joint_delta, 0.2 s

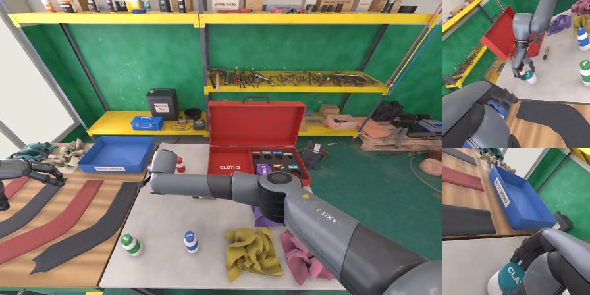R joints 69 -2 -81 62 40 -49 50, 559 262 882, 0 0 -100, 75 66 0, 39, tips 16 20 123, 26 75 125, 6 75 124, -13 40 58. L joints -18 62 42 106 98 -93 -47, 394 531 1055, 0 1 -100, -69 72 1, 96, tips 17 13 122, 29 -106 123, 6 -107 125, -18 -107 121. Torso joints 700. Base. Head 0 42. Camera 134 1 1462, 74 0 -67, 0 -100 0

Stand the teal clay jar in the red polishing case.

R514516519534509471497485t502517497i499490498m500492498r500501499 L499500501501500500500500t500500500m500500500r500500500 B500500500 E499500
